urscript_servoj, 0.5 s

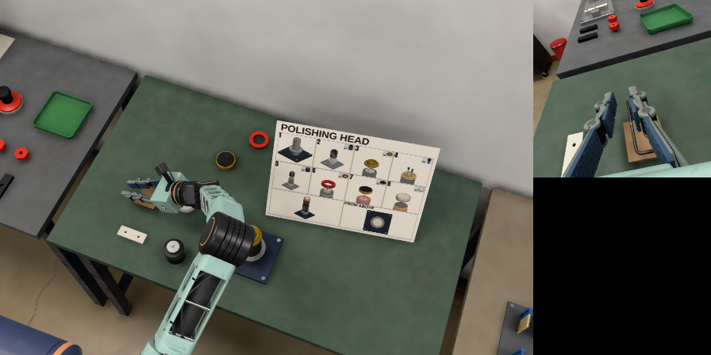R joints 26 51 34 104 59 41 46, 558 240 67, 14 86 -50, 99 -16 -1, 22. Torso joints 304. Base. Camera -153 -289 1614, 47 10 -88, 20 -98 0
servoj([0.4565, 0.8959, 0.5986, 1.8115, 1.0280, 0.7080, 0.7955])
rq_move(214)
set_torso([0.304])
set_base([0.000, 0.000, 0.0000])

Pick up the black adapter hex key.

servoj([0.4653, 0.9417, 0.6120, 1.8073, 1.0488, 0.6898, 0.7428])
